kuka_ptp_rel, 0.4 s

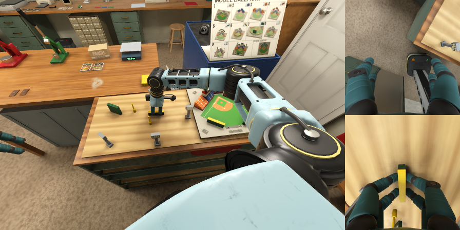R joints 74 43 -88 85 80 -74 -108, 531 -198 32, 5 9 -99, -87 49 0, 8, tips 19 -13 130, 19 11 130, -19 12 131, -19 -12 131. L joints 71 58 -49 101 -96 116 -51, 467 307 247, 0 0 -100, 0 -100 0, 112, tips 19 66 131, 19 -66 131, -19 -66 131, -19 66 131. Torso joints 686. Base. Head -32 53. Camera 117 -39 579, 51 -32 -80, -53 -85 0

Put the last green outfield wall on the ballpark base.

R: PTP_REL {A1 5.02, A2 4.41, A3 0.55, A4 6.83, A5 2.07, A6 -4.37, A7 12.19}
R: GRIP(0.0)
L: PTP_REL {A1 -0.11, A2 0.09, A3 -0.01, A4 0.16, A5 0.00, A6 -0.11, A7 0.06}
SET_torso({t1 0.9})
